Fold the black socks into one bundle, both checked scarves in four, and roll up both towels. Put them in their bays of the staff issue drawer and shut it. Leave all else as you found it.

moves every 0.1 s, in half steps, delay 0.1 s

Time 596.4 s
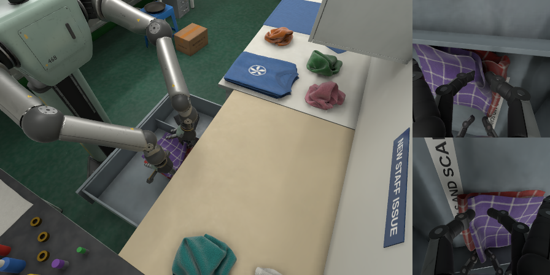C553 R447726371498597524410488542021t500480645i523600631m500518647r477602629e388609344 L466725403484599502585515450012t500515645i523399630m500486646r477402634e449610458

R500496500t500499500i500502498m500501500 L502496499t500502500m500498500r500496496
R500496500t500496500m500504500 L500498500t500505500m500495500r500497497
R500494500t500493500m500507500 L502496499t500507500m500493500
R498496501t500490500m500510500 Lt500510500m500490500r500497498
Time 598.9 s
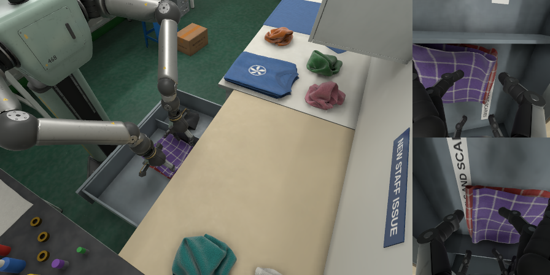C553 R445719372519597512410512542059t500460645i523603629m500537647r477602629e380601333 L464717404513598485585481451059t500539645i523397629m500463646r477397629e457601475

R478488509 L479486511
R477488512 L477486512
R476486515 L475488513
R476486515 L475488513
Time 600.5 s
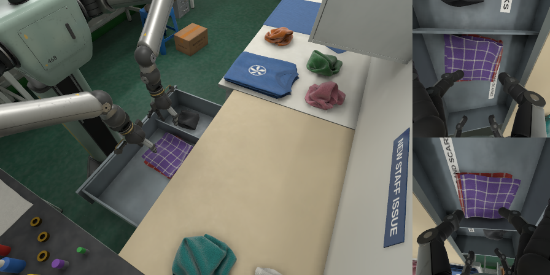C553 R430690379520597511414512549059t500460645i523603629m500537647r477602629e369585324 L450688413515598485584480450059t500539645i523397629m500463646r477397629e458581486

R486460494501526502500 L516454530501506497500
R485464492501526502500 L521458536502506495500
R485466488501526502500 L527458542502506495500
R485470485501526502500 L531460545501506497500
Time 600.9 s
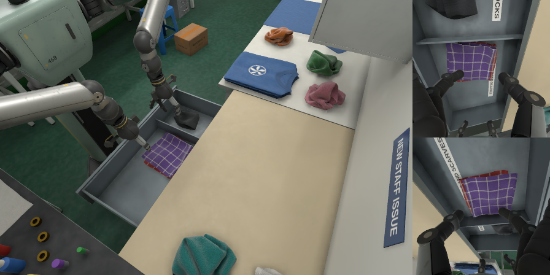C553 R427682378520598508425510565059t500460645i523603629m500537647r477602629e366581323 L454678419517597485581477446059t500539645i523397629m500463646r477397629e458575494

R484472483501526502500 L538464550501506497500
R483474482499526503500 L544464554500506496500e489482565
R484478479499526503500 L548466556500506496500e486484564
R485480481501524502500 L546470553501504497500
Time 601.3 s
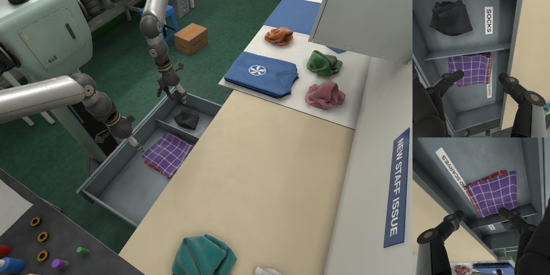C553 R424676374520598504439509579059t500460645i523603629m500537647r477602629e362578321 L462670430519597484578475442059t500539645i523397629m500463646r477397629e456571509

R491488487501514502500 L529482534502502499500
hold
R497500499500500500500
hold
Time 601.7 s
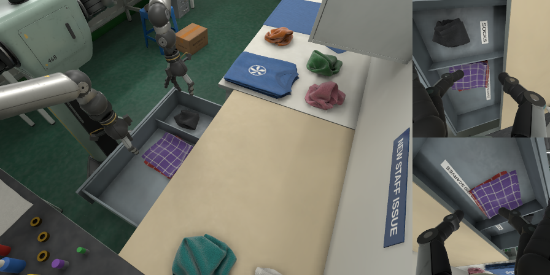C553 R422673371519598502449508585059t500460645i523603629m500537647r477602629e360577320 L469666437520597484576475440059t500539645i523397629m500463646r477397629e454569517

hold
hold
B503500500
B511498500
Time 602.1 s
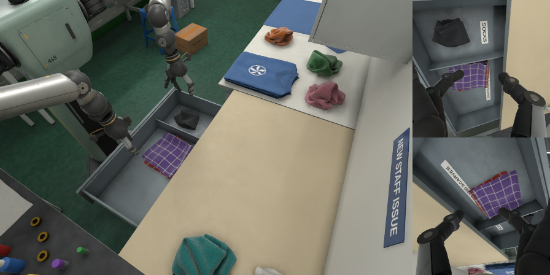C553 R422673371519598502448508585059t500460645i523603629m500537647r477602629e360577320 L469666437520597484576475440059t500539645i523397629m500463646r477397629e454569517

B522496500
B532494500
B541493500
B546493499
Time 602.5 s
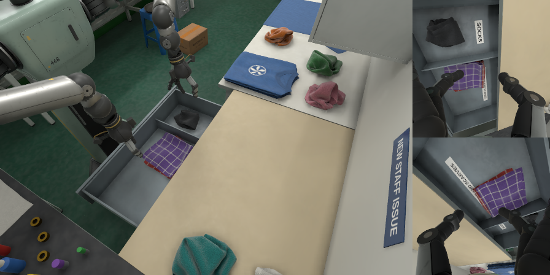C553 R428673366519598502448509585059t500460645i523603629m500537647r477602629e367577315 L476666432520597484576474440059t500539645i523397629m500463646r477397629e461569512

R498498501 B548492499
L495496503499500498500 B546492500
B543493500
B537494500
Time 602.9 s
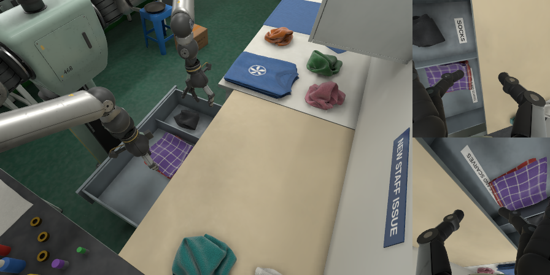C553 R446674353519598502449508585059t500460645i523603629m500537647r477602629e383577302 L493666418520597484576474440059t500539645i523397629m500463646r477397629e477569499

B527496500
B517497500
hold
hold
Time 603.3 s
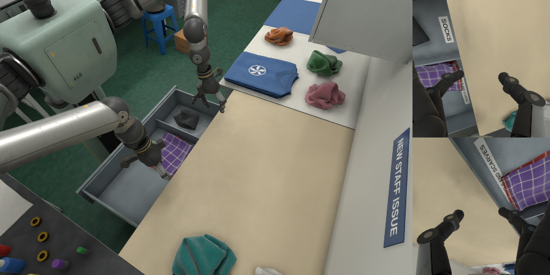C553 R456674345519598502449508585059t500460645i523603629m500537647r477602629e393577294 L503666410520597484576474440059t500539645i523397629m500463646r477397629e488569492

B500500500
E490491
E473474
E459459
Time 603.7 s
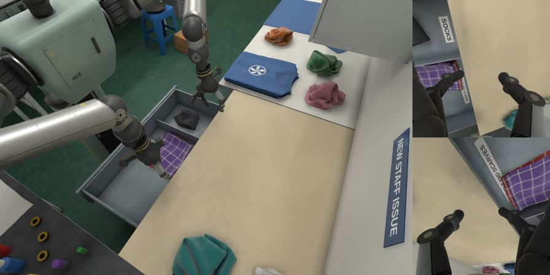C553 R455673345519598502449509585059t500460645i523603629m500537647r477602629e393577294 L502665411521596484576474440059t500539645i523397629m500463646r477397629e488569491

E461461
hold
hold
hold
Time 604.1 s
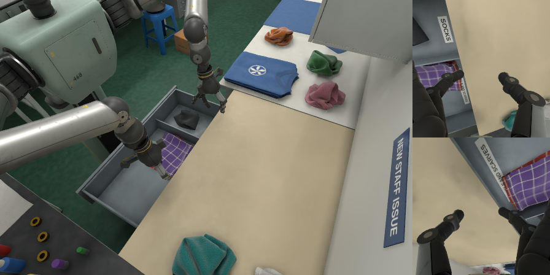C553 R456673345519598502449508585059t500460645i523603629m500537647r477602629e393577294 L503666410520597484576474440059t500539645i523397629m500463646r477397629e488569491

hold
hold
hold
hold
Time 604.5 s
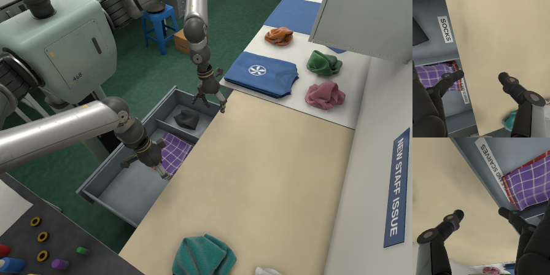C553 R456673345519598502449508585059t500460645i523603629m500537647r477602629e393577294 L503666410520597484576474440059t500539645i523397629m500463646r477397629e488569491

R500496490494486502500t500504500m500496500
R503492478487470503500t500503499m500496499
R505490474484464502500t500511498i500496503m500484497r500498502
R503490475485466504500t500502500i500500501m500498500r500501500
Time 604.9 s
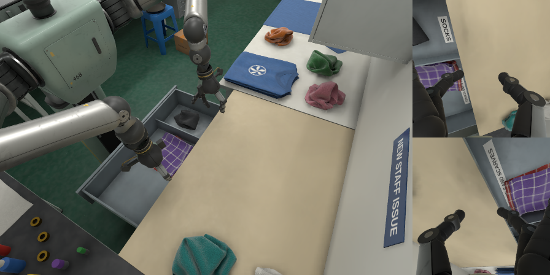C553 R456673342518598499437512576053t500463645i523603629m500534646r477602629e394576294 L503666410520597484576474440059t500539645i523397629m500463646r477397629e488569491

R503490475484466505500t500505500m500494500r500500501
R503492475482464504500t500499501i500502498m500505501r500501500
R503492475484464502500
R502492473485466504500e505482509
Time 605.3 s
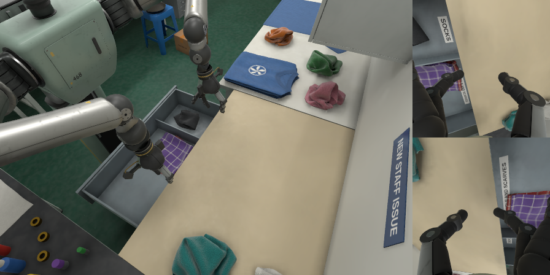C553 R457671336516598492419518555045t500467645i523602629m500530646r477602629e395573296 L503666411520597484576474440059t500539645i523397629m500463646r477397629e488569491

R502490473484466505500t500499500
R503490475482466504500
R503492475484464502500
R503492475485464504500
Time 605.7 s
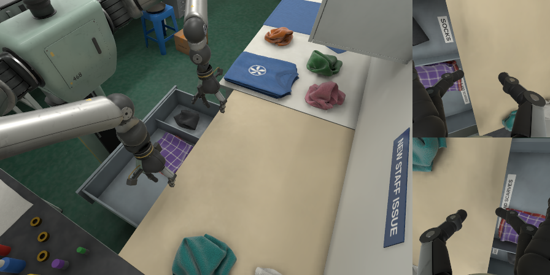C553 R459669330517597484407521529049t500466645i523602629m500532646r477602629e395569297 L503666411520597484576474440059t500539645i523397629m500463646r477397629e488569491

R503490475485466504500
R503490475484466502500
R502492473484464502500
R503492475485466504500
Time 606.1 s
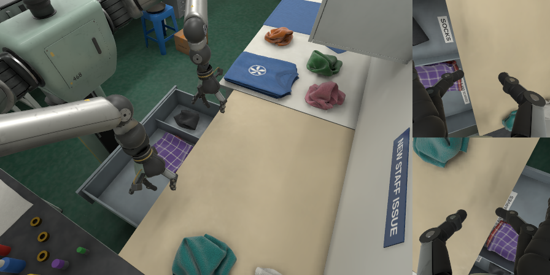C553 R460668324519596479402520501049t500466645i523602629m500532646r477603629e394567298 L503666410520597484576474440059t500539645i523397629m500463646r477397629e488569491

R503490475485466504500
R503492475482466504500e496490501
R500492474482466504500e494488502
R503490475484464502500e489490499
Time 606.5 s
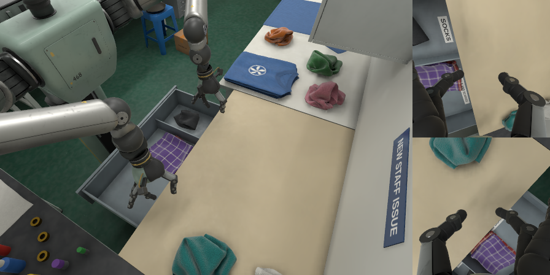C553 R461666318523594473405516473049t500466645i523602629m500532646r477603629e393565297 L503666410520597484576474440059t500539645i523397629m500463646r477397629e488569491

R503492475485466504500
R502492473485466504500
R502492473485466504500
R502490473484466502500e481510485
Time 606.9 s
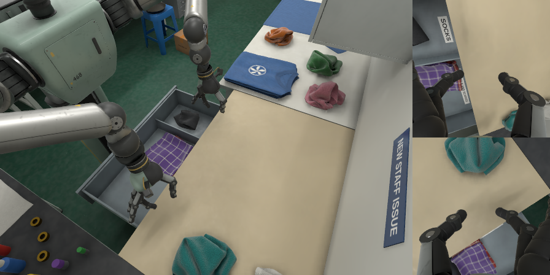C553 R462665312528591470415509447049t500466645i523602629m500532646r477603629e389563296 L503666410520597484576474440059t500539645i523397629m500463646r477397629e488569491

R502492473484466502500e477520480
R500492474485468504500e476516483
R501494484491480502500
R499496496497492500500
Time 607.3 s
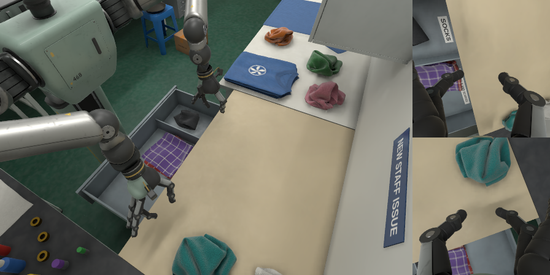C553 R463663306534588468430500428049t500466645i523602629m500532646r477603629e384566293 L503666410520597484576474440059t500539645i523397629m500463646r477397629e488569491

hold
hold
R525512483501504502500t500498500m500502500
R549526465502506503500t500495500m500506500
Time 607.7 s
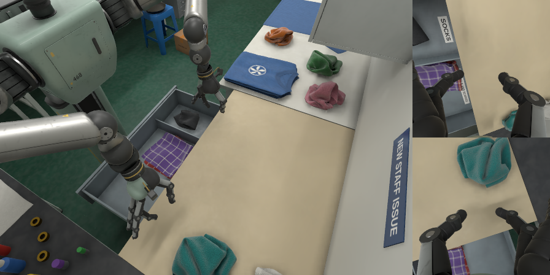C553 R464663306534588468432500427049t500466645i523602629m500532646r477603629e383566292 L503666410520597484576474440059t500539645i523397629m500463646r477397629e488569491

R556532459502506503500t500495500
R553530461502506503500
R547528466502506503500
R539526469502506503500e535538509
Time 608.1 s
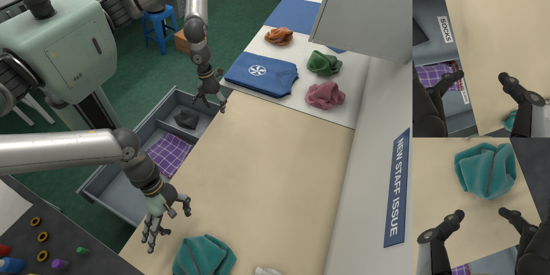C553 R476670297530590468428500430059t500461645i523602629m500538646r477603629e391571294 L503666410520597484576474440059t500539645i523397629m500463646r477397629e488569491

R530524474504506502500e529542505
R522526480504506502500e527530509
R516526485
R511524489
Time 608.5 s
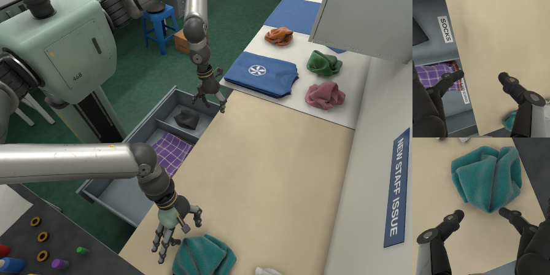C553 R483676292527591470425500433059t500461645i523602629m500538646r477603629e397578296 L503666410520597484576474440059t500539645i523397629m500463646r477397629e488569491

R507522489
R505522491
R505522491
R505520494
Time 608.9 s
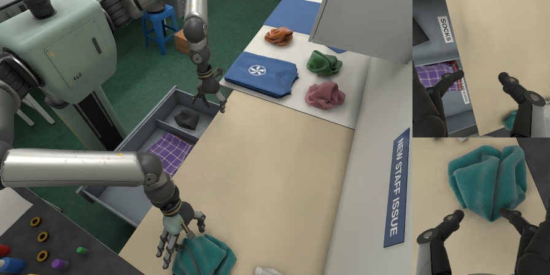C553 R485682289527591470425500433059t500461645i523602629m500538646r477603629e400581297 L503666410520597484576474440059t500539645i523397629m500463646r477397629e488569491

R504520495
R504520495
R502518496
R499518498
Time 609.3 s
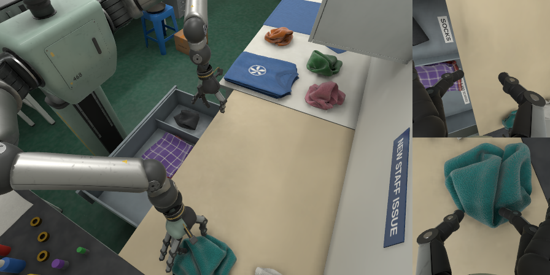C553 R487687288527591470425500433059t500461645i523602629m500538646r477603629e401585298 L503666410520597484576474440059t500539645i523397629m500463646r477397629e488569491

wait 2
R498498501
hold
Rt500502500m500498500
Rt500505500m500495500
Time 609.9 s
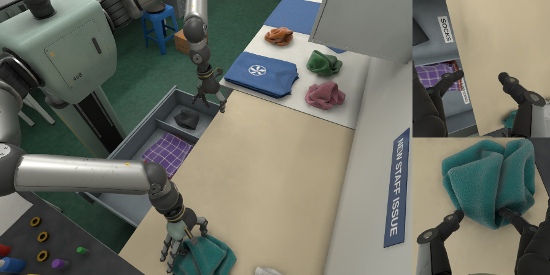C553 R487689288528591470426500433059t500461645i523602629m500538646r477603629e402586298 L503666410520597484576474440059t500539645i523397629m500463646r477397629e488569491

hold
Rt500505500m500495500
Rt500505500m500495500
Rt500505500m500495500
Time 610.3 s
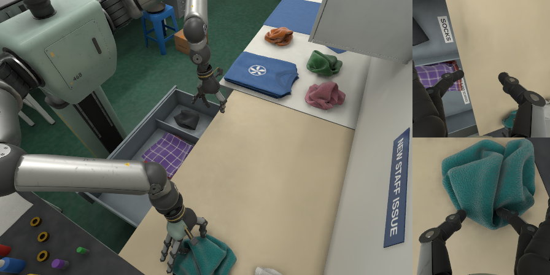C553 R487689288527591470425500433050t500465645i523602629m500533646r477603629e402586298 L503666410520597484576474440059t500539645i523397629m500463646r477397629e488569491

Rt500505500m500495500
Rt500505500m500495500
Rt500505500m500495500
Rt500505500m500495500
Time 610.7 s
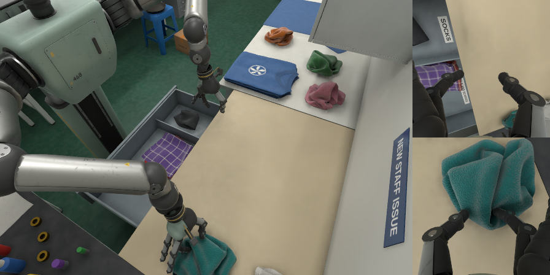C553 R487689288527591470425500433039t500471645i523602629m500528646r477603629e402586298 L503666410520597484576474440059t500539645i523397629m500463646r477397629e488569491

Rt500505500m500495500
Rt500505500m500495500
Rt500505500m500495500
Rt500505500m500495500
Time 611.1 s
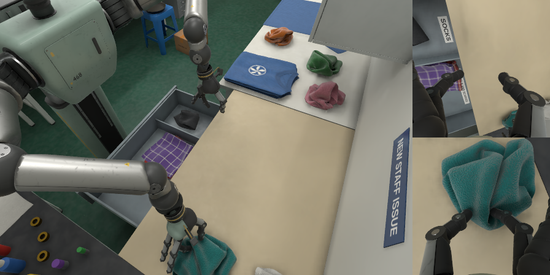C553 R487689288527591470425500433028t500476645i523602629m500522647r477603629e402586298 L503666410520597484576474440059t500539645i523397629m500463646r477397629e488569491

Rt500505500m500495500
Rt500505500m500495500
Rt500505500m500495500
Rt500505500m500495500
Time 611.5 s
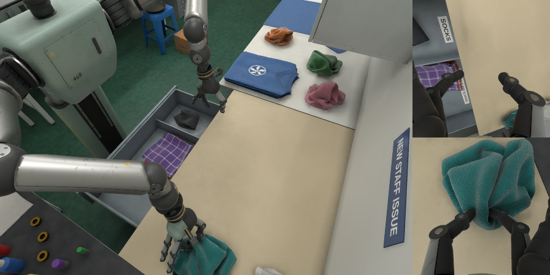C553 R487689288527591470425500433018t500481645i523602629m500517647r477603629e402586298 L503666410520597484576474440059t500539645i523397629m500463646r477397629e488569491

Rt500505500m500495500
Rt500505500m500495500
Rt500505500m500494500
Rt500505500m500494500
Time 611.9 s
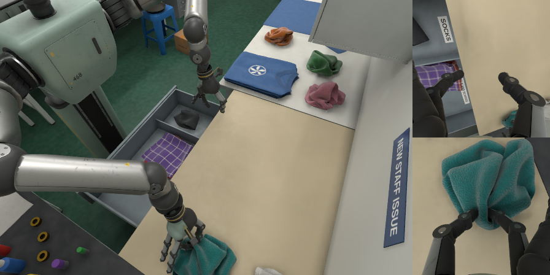C553 R487689288527591470425500433009t500486645i523602629m500513647r477603629e402586298 L503666410520597484576474440059t500539645i523397629m500463646r477397629e488569491

Rt500506499m500493499
Rt500507499m500492499
Rt500503499m500496498
Rt500511495i500499501m500482492r500498502
Rt500520490i500497503m500469483r500494505
Rt500526485i500494505m500461474
Ri500494505m500462475r500494505
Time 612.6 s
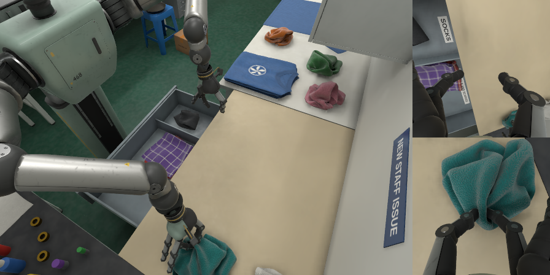C553 R487689288527591470425500433003t500489646i523601630m500510648r477599632e402586298 L503666410520597484576474440059t500539645i523397629m500463646r477397629e488569491

Ri500494505r500494505
Ri500494505r500494505
Ri500493505r500493505
Ri500493504
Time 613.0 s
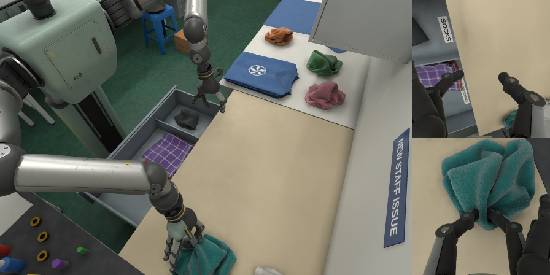C553 R487689288527591470425500433003t500489645i523594636m500510648r477593637e402586298 L503666410520597484576474440059t500539645i523397629m500463646r477397629e488569491

R498496501i500493504
R498482501i500493504r500498501
R498468504i500493504r500498501
R499458506i500493504r500497501
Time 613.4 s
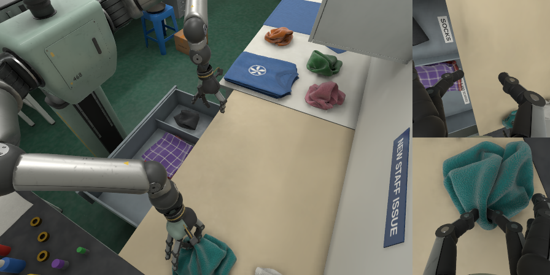C553 R487686288527591470425500433003t500489645i523585641m500510648r477588641e402585298 L503666410520597484576474440059t500539645i523397629m500463646r477397629e488569491

R501458507i500494503r500497502
R501458507r500496502
R501458507r500495502
R500456510r500498501
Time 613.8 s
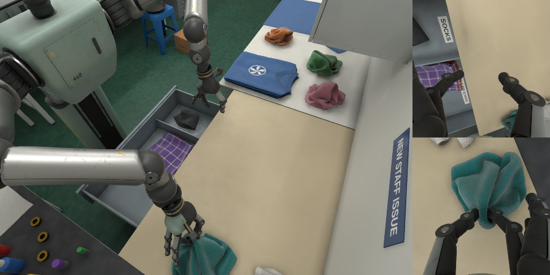C553 R487678289527591470425500433003t500489645i523579645m500510648r477584643e401581298 L503666410520597484576474440059t500539645i523397629m500463646r477397629e488569491

R501452512r500497501
R500452510i500499500r500496502
R501450512r500497501
R503450513498496497500r500497501
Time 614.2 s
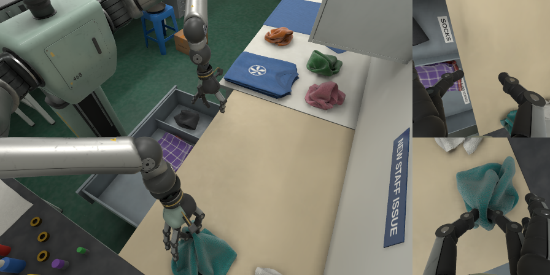C553 R488668291527591470425500433003t500489645i523578645m500510648r477580644e400576298 L503666410520597484576474440059t500539645i523397629m500463646r477397629e488569491

R504446515492492493500
R502444516491492492500
R502442519493492491500e487468503
R505438519491492489500
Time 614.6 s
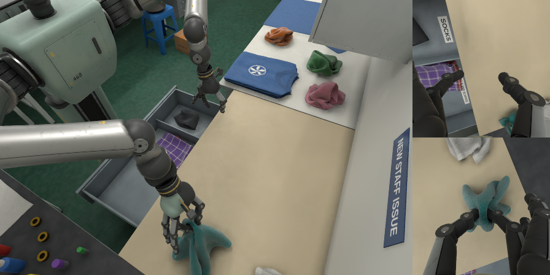C553 R489656294533588467429500430003t500489645i523577645m500510648r477577645e397570298 L503666410520597484576474440059t500539645i523397629m500463646r477397629e488569491

R504436522491492489500
R506436523493490491500
R507436525493490491500
R508436527493492491500
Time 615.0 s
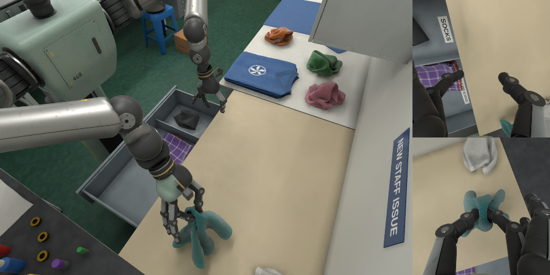C553 R490643299542583464434501425003t500489645i523577645m500510647r477577645e394563299 L503666410520597484576474440059t500539645i523397629m500463646r477397629e488569491

R508434527493492491500
R508434529491490492500
R508434529491490492500
R508436529493492491500
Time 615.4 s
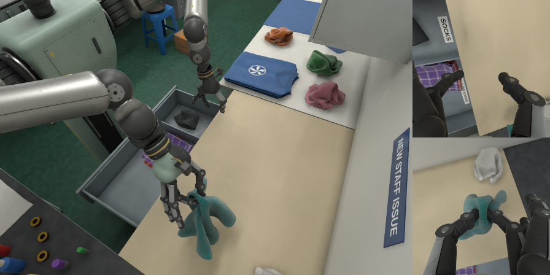C553 R493629304550578462439501421003t500489645i523577645m500510647r477577645e391557300 L503666410520597484576474440059t500539645i523397629m500463646r477397629e488569491

R507436528493492491500e494472515
R507438528493492491500e494472515
R507442528493492491500e494476512
R507444525493490491500
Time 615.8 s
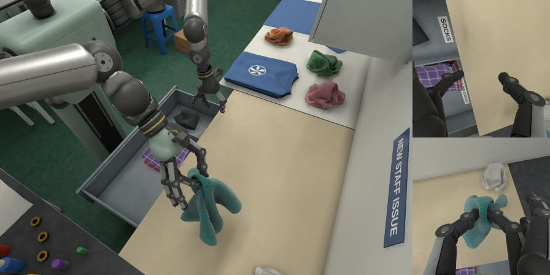C553 R495616310557572461444500417003t500489645i523577645m500509647r477577645e390551303 L503666411520597484576474440059t500539645i523397629m500463646r477397629e488569491

R507442525494490489500
R505444526494492489500
R507446528494492489500
R508446529494492489500
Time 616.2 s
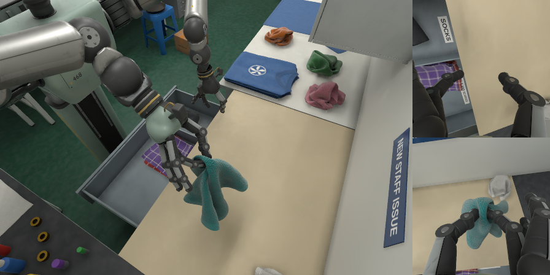C553 R497604316565566462449500414002t500489645i523577645m500509647r477577645e387546305 L503666410520597484576474440059t500539645i523397629m500463646r477397629e488569491

R508444529496490488500
R506446531496490488500
R507448528494492489500
R507448528494492489500
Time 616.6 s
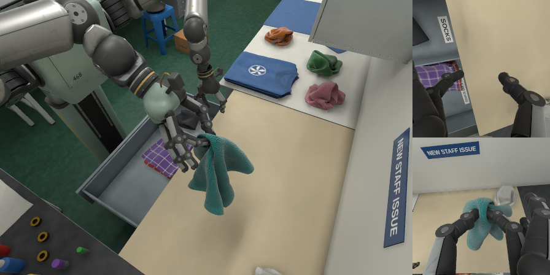C553 R499592323573559465455501410002t500489645i523577645m500509647r477577645e386543307 L503666410520597484576474440059t500539645i523397629m500463646r477397629e488569491

R508448529494490489500e494484512
R506448531494490489500
R507448532496492488500
R507450532496492488500
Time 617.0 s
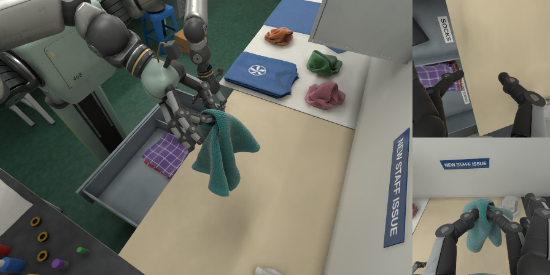C553 R502581329579551467462501408002t500489645i523577645m500509647r477577645e384539309 L503666411520597484576474440059t500539645i523397629m500463646r477397629e488569491

R509450531494492489500
R509452531494490489500
R506454531494490489500
R502472519
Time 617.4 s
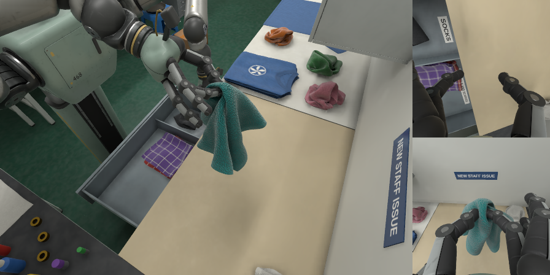C553 R505571336585544471468500405002t500489645i523577645m500509647r477577645e384537312 L503666411520597484576474440059t500539645i523397629m500463646r477397629e488569491

R498488507
hold
hold
hold
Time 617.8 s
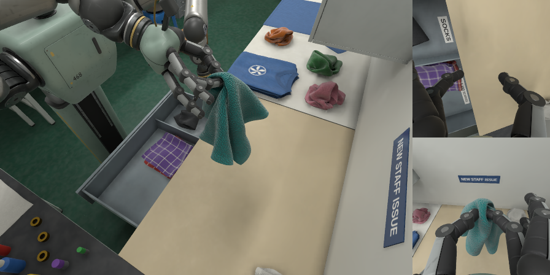C553 R505568338586542471469500405002t500489645i523577645m500509647r477577645e384536313 L503666411520597484576474440059t500539645i523397629m500463646r477397629e488569491

hold
E504495
E518478
E534459
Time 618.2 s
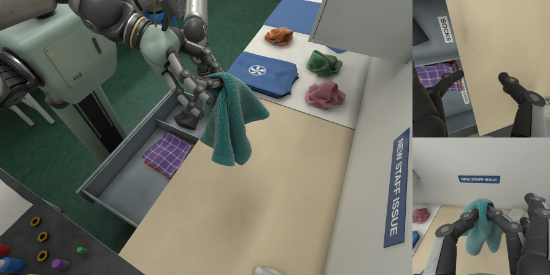C553 R505568338586542472469500405002t500489645i523577645m500509647r477577645e384536313 L503666411520597484576474440059t500539645i523397629m500463646r477397629e488569491

E542450
E532461
hold
hold
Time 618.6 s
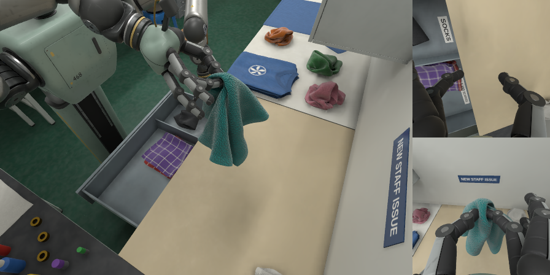C553 R505568338586542472469500405002t500489645i523577645m500509647r477577645e384536313 L503666411520597484576474440059t500539645i523397629m500463646r477397629e488569491

hold
hold
hold
hold
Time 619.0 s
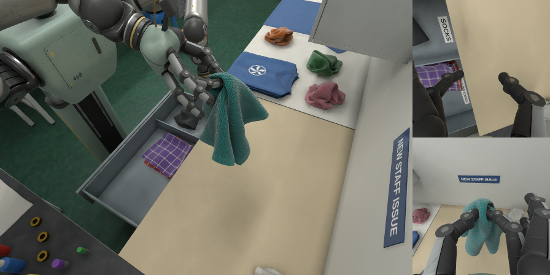C553 R505568338586542472469500405002t500489645i523577645m500509647r477577645e384536313 L503666411520597484576474440059t500539645i523397629m500463646r477397629e488569491

hold
hold
hold
hold
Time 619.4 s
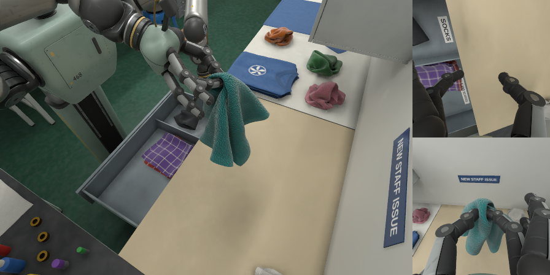C553 R505568338586542472469500405002t500489645i523577645m500509647r477577645e384536313 L503666411520597484576474440059t500539645i523397629m500463646r477397629e488569491

hold
hold
hold
hold
